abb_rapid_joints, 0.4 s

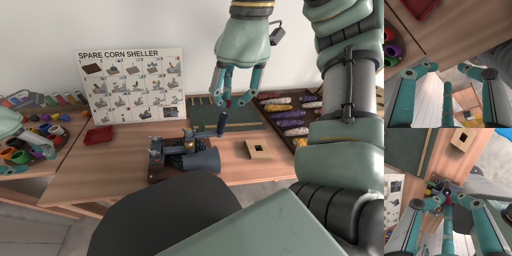R joints 121 45 -68 122 -104 145 54, 299 -202 254, 0 0 -100, -93 37 0, 13, tips 0 -14 147, 13 7 147, -12 7 146. L joints 123 55 -100 118 -106 118 -83, 395 267 148, 1 0 -100, -27 -96 -1, 45, tips 0 30 146, 27 -15 147, -26 -16 146. Torso joints 195. Base. Head -22 47. Camera 98 -29 430, 63 -26 -73, -37 -93 0
T_ROB_R: MoveAbsJ [120.6,44.7,-68.4,121.9,-103.5,144.8,54.4], vmax, fine, tool0;
T_ROB_R: g_MoveTo 12.7;
T_ROB_R: Set_thumb [0.0,-14.4,146.5];
T_ROB_R: Set_index [12.8,7.3,146.9];
T_ROB_R: Set_middle [-12.1,6.7,146.0];
T_ROB_L: MoveAbsJ [123.3,54.8,-100.4,118.1,-105.9,118.3,-82.8], vmax, fine, tool0;
T_ROB_L: g_MoveTo 44.9;
T_ROB_L: Set_thumb [0.0,30.4,146.4];
T_ROB_L: Set_index [26.7,-15.2,146.9];
T_ROB_L: Set_middle [-25.9,-15.6,146.1];
Set_torso [194.6];
Set_base [0.0,0.0,0.0];
Set_head [-22.0,47.1];

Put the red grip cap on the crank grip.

T_ROB_R: MoveAbsJ [119.3,45.0,-68.2,122.9,-103.8,143.9,55.2], vmax, fine, tool0;
T_ROB_R: g_MoveTo 0.0;
T_ROB_R: Set_thumb [0.0,-4.9,142.2];
T_ROB_R: Set_index [1.4,-1.3,139.8];
T_ROB_R: Set_middle [-2.0,1.6,140.9];
T_ROB_L: g_MoveTo 45.0;
T_ROB_L: Set_thumb [0.0,30.7,146.4];
T_ROB_L: Set_index [26.8,-15.4,146.9];
T_ROB_L: Set_middle [-26.1,-16.1,146.2];
Set_base [0.1,-0.1,0.0];
